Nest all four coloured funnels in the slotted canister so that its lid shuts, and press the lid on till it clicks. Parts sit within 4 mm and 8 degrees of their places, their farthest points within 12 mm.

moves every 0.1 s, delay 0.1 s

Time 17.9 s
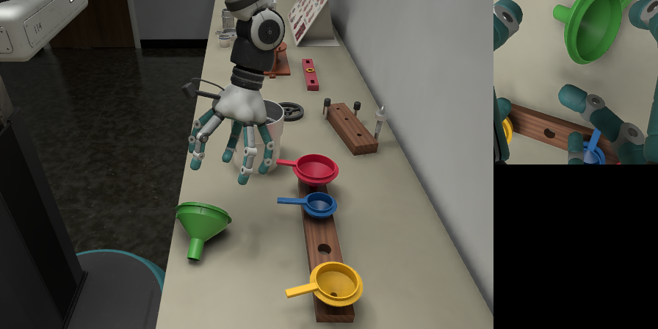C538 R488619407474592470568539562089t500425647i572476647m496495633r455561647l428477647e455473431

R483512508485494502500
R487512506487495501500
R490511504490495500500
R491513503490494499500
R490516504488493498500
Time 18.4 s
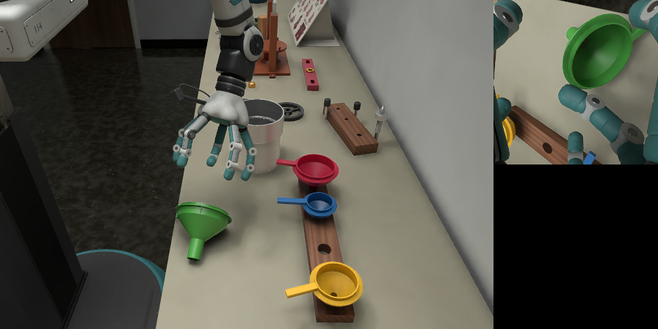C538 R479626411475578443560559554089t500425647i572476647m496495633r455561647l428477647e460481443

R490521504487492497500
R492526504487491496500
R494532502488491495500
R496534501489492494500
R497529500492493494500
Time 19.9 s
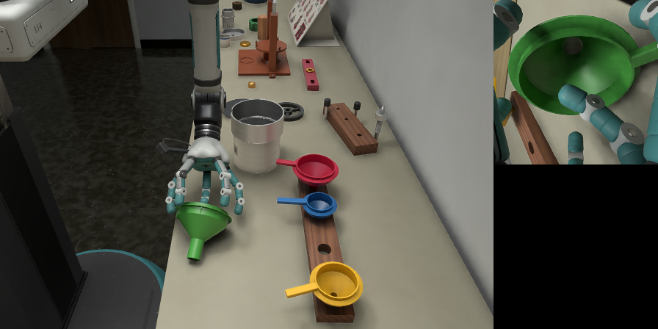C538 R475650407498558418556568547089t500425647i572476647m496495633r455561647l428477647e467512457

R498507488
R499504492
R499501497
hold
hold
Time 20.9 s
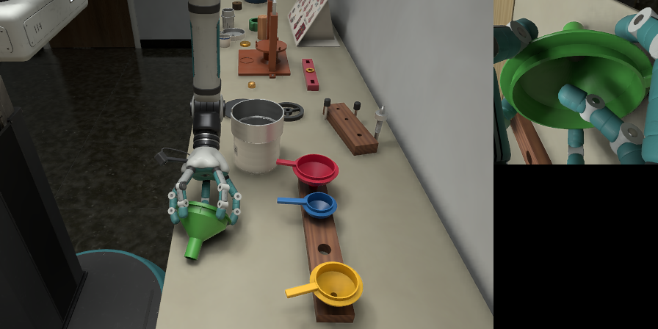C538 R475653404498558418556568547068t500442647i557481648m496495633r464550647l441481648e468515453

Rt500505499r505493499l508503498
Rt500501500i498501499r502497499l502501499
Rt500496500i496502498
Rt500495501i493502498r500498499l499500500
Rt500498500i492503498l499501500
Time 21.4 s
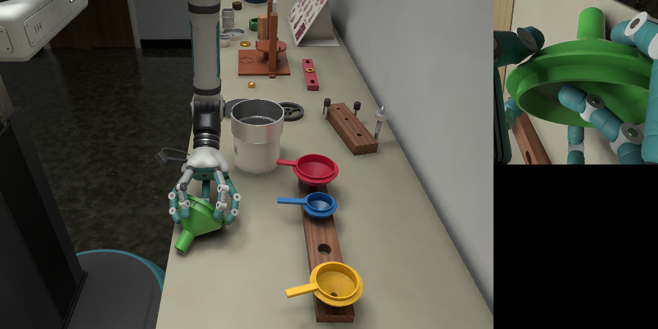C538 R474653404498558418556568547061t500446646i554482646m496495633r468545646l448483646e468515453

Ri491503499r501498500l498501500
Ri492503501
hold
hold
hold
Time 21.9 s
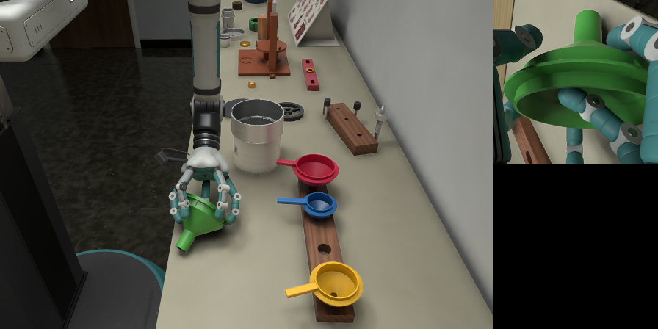C538 R475653404498558418556568547064t500445647i550483647m496495633r465546646l445484646e468515453

R499499498
hold
hold
hold
R501499499500497500500
R503499498500493500500
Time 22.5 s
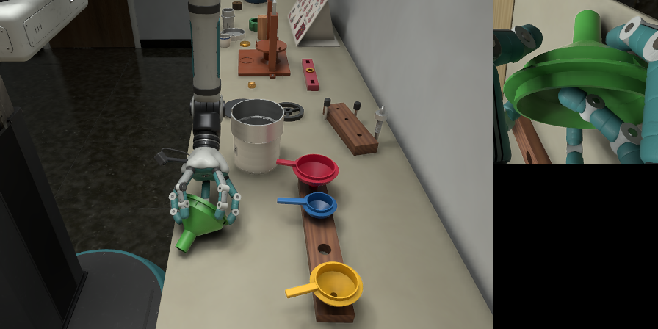C538 R475653403499558418556568547064t500445647i550483647m496495633r465546646l445484646e468515453

R504500497500489500500
R504500497500486500500
R504499497500484500500
R505499497500483500500
R505499497500483499500
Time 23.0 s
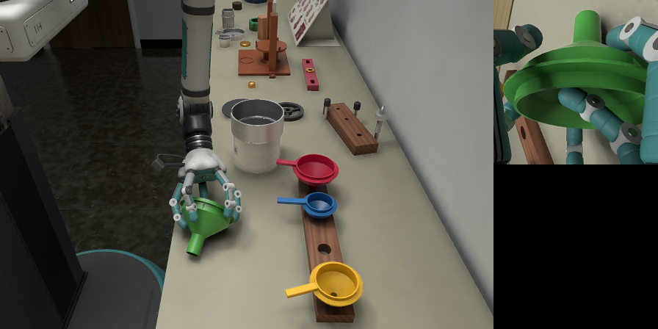C538 R478653402518558420543568559064t500445647i550483647m496495633r465546646l445484646e469515453

R506499496500483499500
R506499496500483500500
R506500496500483500500
R505500497500483500500
R505499497500483500500
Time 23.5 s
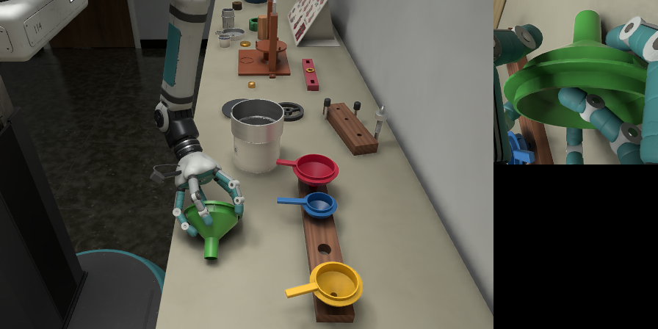C538 R482653401541558430523568569064t500445647i550483647m496495633r465546646l445484646e469516448

R504499496500484500500
R504499496500485499500
R503499497500488499500
R502499499500492500500
R501500499500496500500
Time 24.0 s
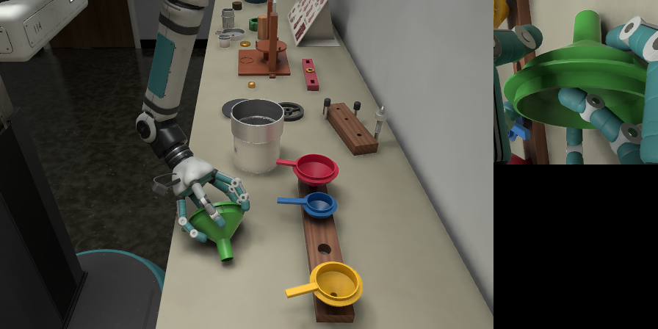C538 R485653400557558442505568573064t500445647i550483647m496495633r465546646l445484646e470517437

hold
R499499499
hold
Rt500487500i512496500r493510500l488496500
Rt500482500i519494499r489516498l481494498
Rt500483500i519494499r488516498l481494498
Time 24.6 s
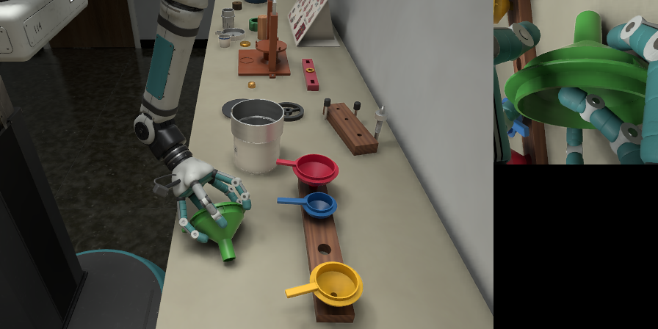C538 R485653400559558444503568573066t500442647i551483647m496495633r464547647l443483647e471518436

Rt500490500i517495498r492511499l489496499
Ri509497500r498504501l497498501
Ri504499500r501500501l501499501
Ri500500501r503498501
Ri498501500
hold
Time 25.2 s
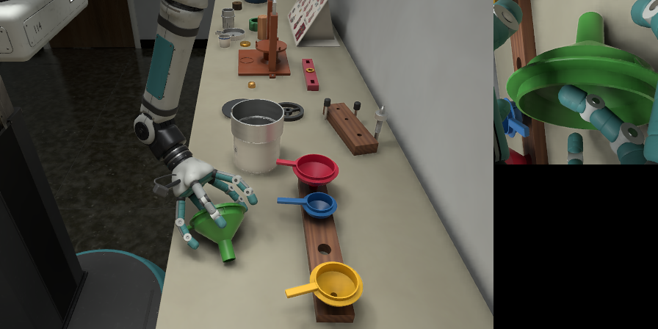C538 R485653400559558444503568573090t500424647i573476647m496495633r455562646l427477646e471518436

hold
R499500500500503499500
R498500501499507498500
R498500502498510498500
R498500502498511497500
R498500502498511497500
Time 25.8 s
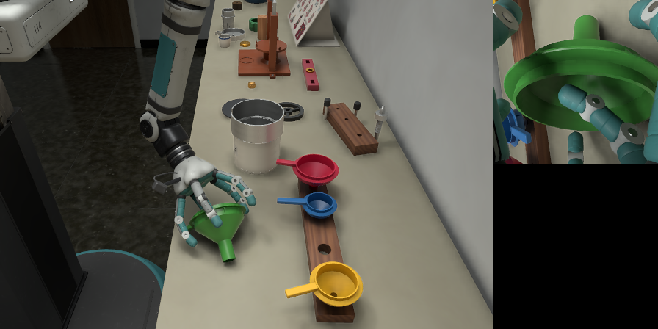C538 R485653401554555437512570571089t500424647i572477646m496495633r455561647l427477646e470519441

R497500501498511498500
R498500501498512498500
R499500501498512497500
R499500501498512497500
R498500501498512497500
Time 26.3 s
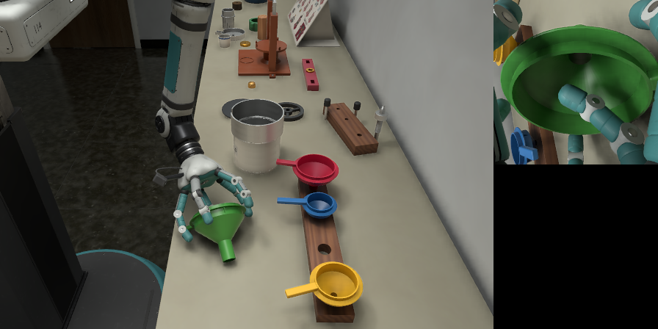C538 R484653401542550424530571564089t500424647i572477646m496495633r455561647l427477646e469521450

R498500501498512497500
R498500501498511498500
R498500501499509498500
R498500500499507498500
hold
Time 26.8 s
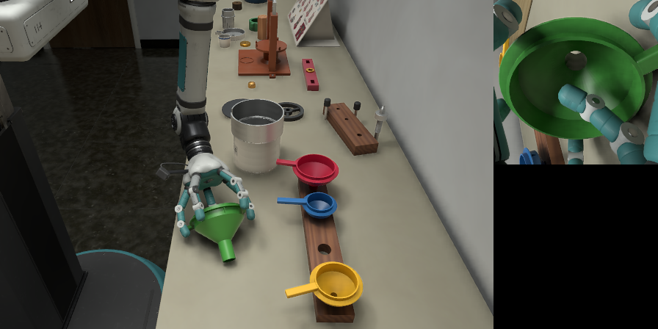C538 R483654402530546416544571555089t500424647i572477646m496495633r455561647l427477646e468523455

R499499500500502500500
hold
R500499499
Rt500512500i489504500r506492500l511503500
Rt500521500i483505501r510486501l518505501
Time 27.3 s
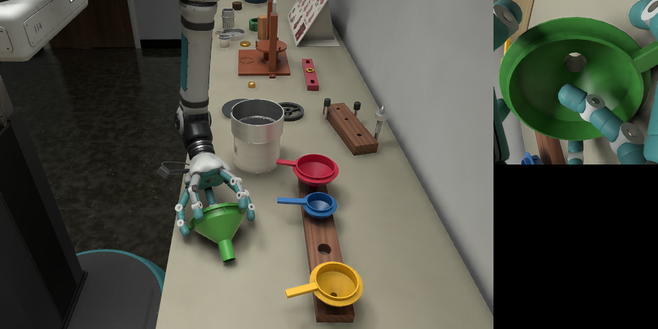C538 R483654402527545415547571552089t500425647i571477646m496495633r456561647l427477646e468523456

Ri484505501r510486501l517505501
Rt500513499i489503500r508489500l512504500
Rt500512498r510487499
Rt500514498r511484499
Rt500515498i498501500r510483499l503501500
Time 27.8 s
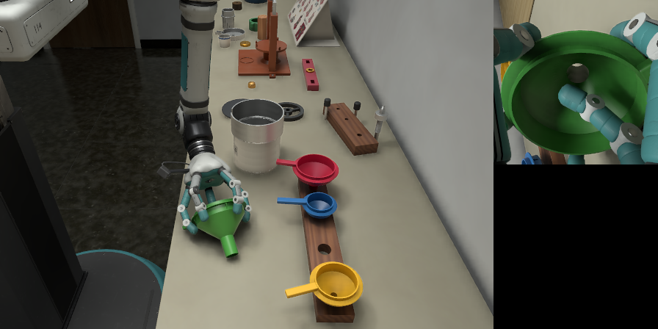C538 R483653402527545415547571553067t500444646i554482647m496495633r465550647l446483647e468523456

Rt500515498i497502499r509482498l503501500
Rt500515499i496502499r508481498
Ri495502499r506480498
hold
hold
R499490499500500501500
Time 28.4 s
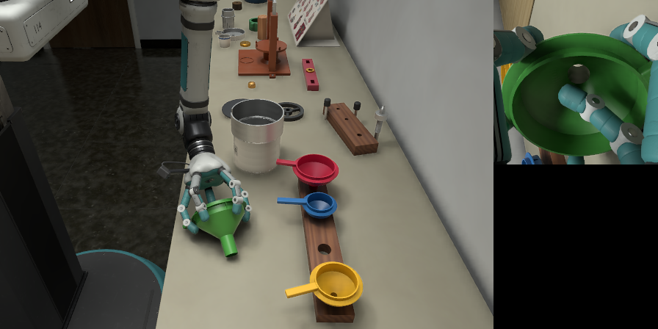C538 R483653402527545415547571552065t500446646i552484646m496495633r464550647l448483647e468523456

R499478499500501502500
R500463500499503506500
R501454500499504511500
R504452501501506515500
R506456502503508516500
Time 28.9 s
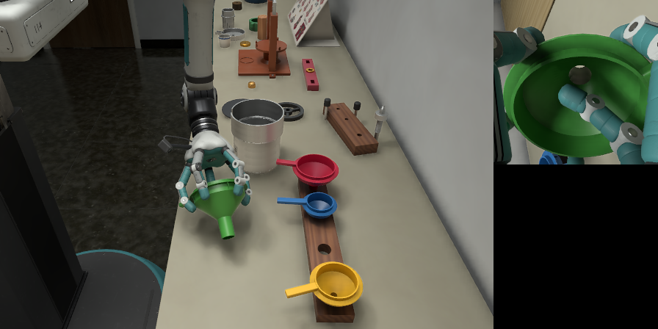C538 R483637402518547414540577550065t500447646i552484646m496495633r464550647l448484647e467509455

R510463504505508515500
R512471505507507514500
R512479505508505511500
R511484505508503508500
R511487505510503508500
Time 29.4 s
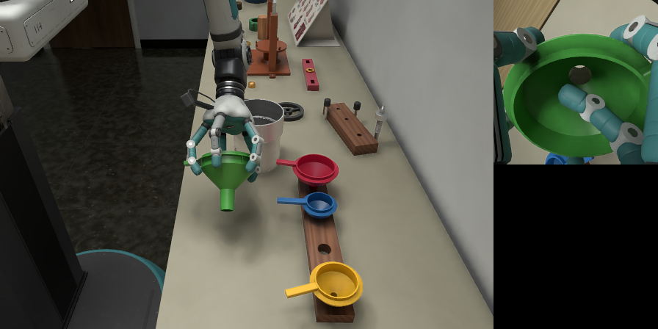C538 R488622405495559419527579556065t500447646i552484646m496495633r464550647l448484647e462488451

R514487506512503509500
R518488508514502508500
R520489510516500508500
R522491511518498507500
R524493511518497506500
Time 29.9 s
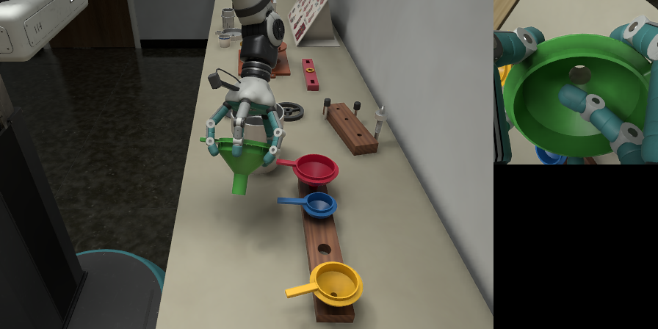C538 R497616411483575436517566573065t500447646i552484646m496495633r464550647l448484647e459480445

R525496512518496504500
R526497513518495503500
R526497514518494501500
R526498514517493500500
R527498514517491499500
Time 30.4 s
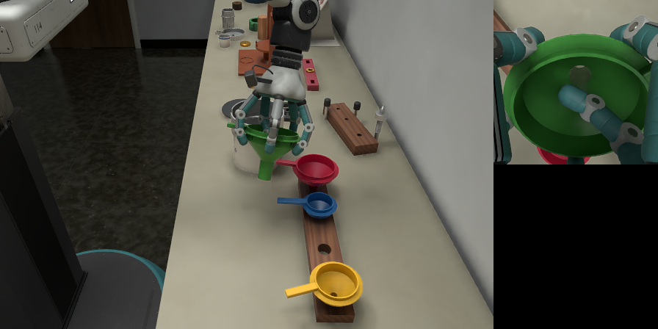C538 R511615419482591462506540592065t500447646i552484646m496495633r464550647l448484647e459478439

R528499515517490498500
R529499515516490497500
R530499516514490496500
R530500516513490495500
R528501515511491494500
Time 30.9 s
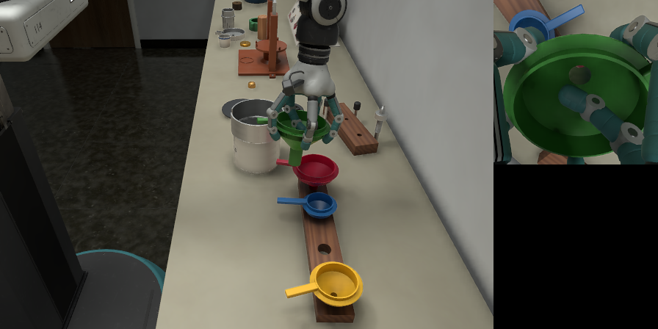C538 R528616428491599486490513599065t500447646i552484646m496495633r464550647l448484647e460481436

R522504512508493495500
R517507509506494497500
R511512506504497498500
R505514503502499499500
R501509501
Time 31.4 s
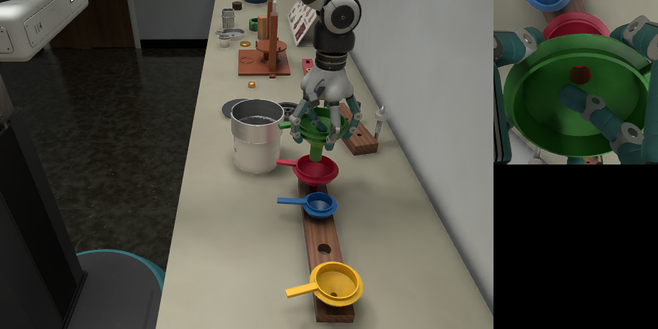C538 R538620434498600497481502598065t500447646i552484646m496495633r464550647l448484647e463487435

hold
hold
hold
R499507499
R499516498
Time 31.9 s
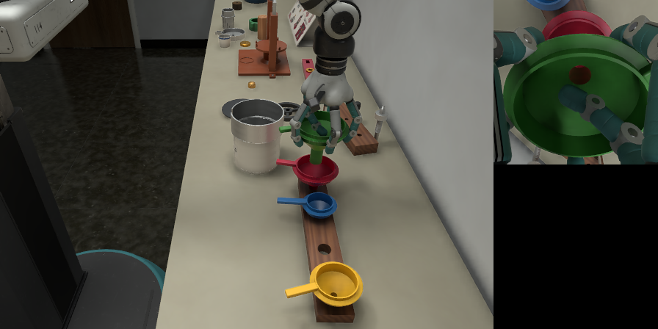C538 R538622434498600498480502598065t500447646i552484646m496495633r464550647l448484647e464489435

R499523498499500499500
R499524498
R499521498
R499516498
R499510498
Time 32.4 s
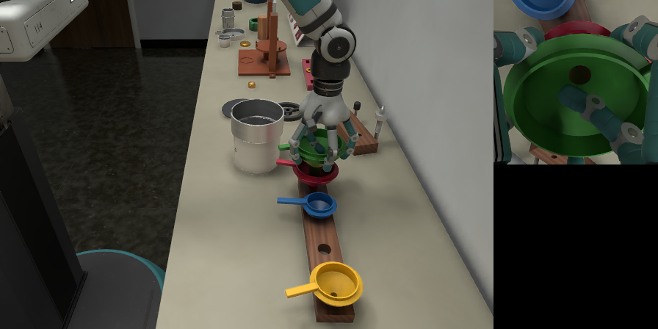C538 R538634434499600497480503598065t500447646i552484646m496495633r464550647l448484647e467497435

R499507499500501499500
R499503499
R498501500500500500500
hold
R499499499
Rt500487500i512496500r494509500l488496500
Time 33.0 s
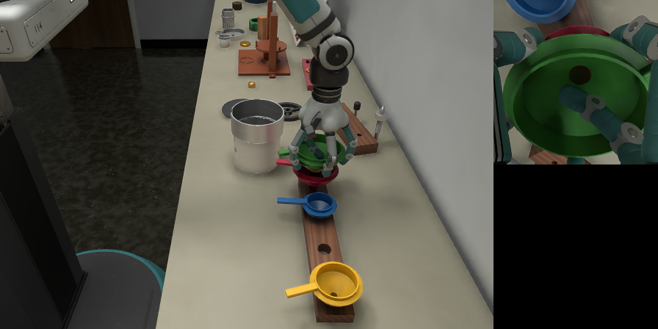C538 R538637434499600496481503598065t500447646i552484646m496495633r464550647l448483647e468500435

Rt500479500i519494499r492511500l481494499
Rt500471497i519494499r490514499l481494499
Rt500480498i514495499r493510499l487496499
Rt500490500i507497500r496507500l493497500
Rt500497502i504498501r497504501l495498501
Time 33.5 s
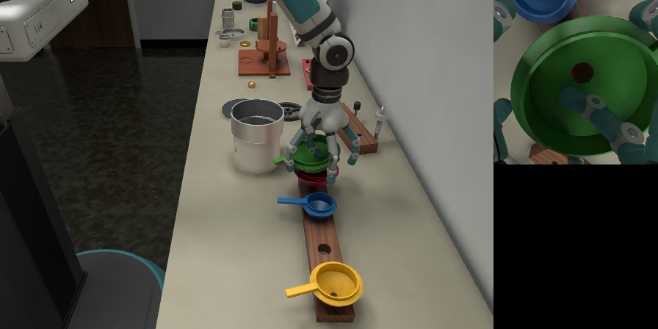C538 R538637434499600496481503598095t500418645i572477646m496495633r454563646l428477646e468500435

Rt500497502i503499501r498503501l496498501
Rt500496500i504499501l495498500
Rt500497500i504498500r499501500
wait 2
Ri501500500l499500500
Rt500501500
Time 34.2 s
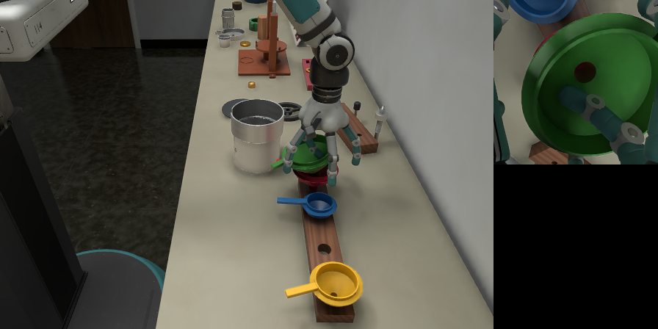C538 R538637434499600496481503598102t500413647i579474646m496495633r451567647l421474647e468500435

R498498499
R494494497
R489488495
R489478495
R490471497
R492473498
